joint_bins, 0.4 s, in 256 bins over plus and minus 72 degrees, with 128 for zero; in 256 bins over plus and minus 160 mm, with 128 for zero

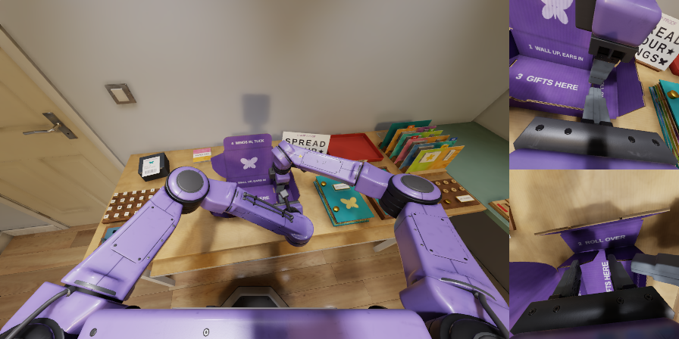R joints 79 29 86 83 50 92 111, 557 -102 882, 8 1 -100, -99 -14 -8, 50. L joints 85 -12 60 88 -1 106 94, 484 -111 884, 83 9 -55, 14 -99 6, 0. Torso joints 788. Base. Head 0 50. Camera 124 0 1500, 64 0 -77, 0 -100 0

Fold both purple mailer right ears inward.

127 131 128 132 127 126 131 136 128 128 128 128 128 129 128 0 128 128 128 128 128 128
